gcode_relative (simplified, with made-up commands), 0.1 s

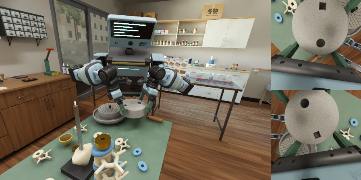R 578 -11 130, -11 32 -94, 95 32 -1, 110. L 539 110 127, 8 -31 -95, -95 -30 1, 110. Base. Camera 1183 54 449, -94 1 -33, -1 100 4

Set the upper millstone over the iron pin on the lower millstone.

T1 G91 G1 X-5.5 Y-7.9 Z1.1 A0.1 B-0.1 C2.2 S110.0
T2 G91 G1 X-8.7 Y-9.6 Z0.3 A0.2 B0.1 C2.5 S110.0
